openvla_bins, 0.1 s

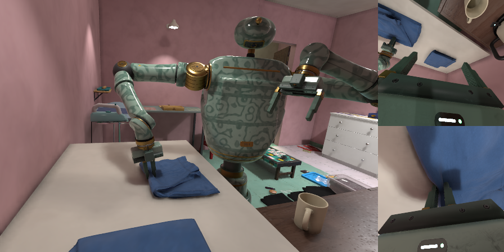R -150 190 767, 8 95 29, 91 -19 36, 15. L 311 -41 608, -46 88 -11, 60 22 -77, 110. Base. Camera 1227, 7 -97 -22

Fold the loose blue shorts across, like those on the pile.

129 127 128 128 128 128 19 128 128 128 128 128 128 255 128 128 128
